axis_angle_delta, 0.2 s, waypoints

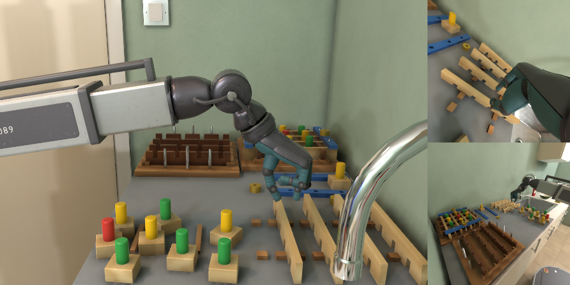R 720 -171 1023, 1 1 -100, 96 -27 0, 7, tips 15 29 122, 15 66 123, 6 36 87, -9 31 78, -19 32 70. Base. Camera 395 -814 1338, 26 92 -29, 96 -27 1

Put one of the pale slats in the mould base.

position: 0.1 -0.2 -2.8; rotation: -0.83 0.22 -0.51 1.1; gripper: 0.6; thumb: 0.0 0.0 0.0; index: 0.0 0.0 0.0; middle: 0.0 0.0 0.0; ring: 0.0 0.0 0.0; little: 0.0 0.0 0.0
base: 0.0 -0.1 0.0
